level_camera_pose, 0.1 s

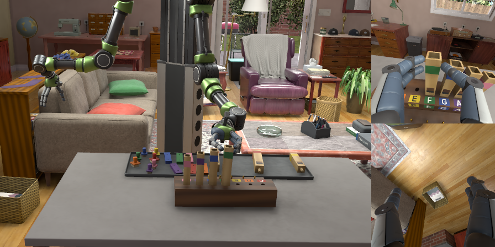R -730 608 2234, 0 100 0, -53 0 -85, 126, tips 0 -75 146, 12 74 147, -12 74 147. L 165 520 1347, 7 19 -98, -100 -2 -8, 32, tips 0 24 144, 12 -25 146, -12 -25 146. Base. Camera 722, 1 31 95, 100 -3 0
R318652809500600500447500415126t500500500i500500500m500500500 L541630587507519402400498492032t500500500i500500500m500500500 B500500500

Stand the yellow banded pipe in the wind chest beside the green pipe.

L545629595498519402401510504032
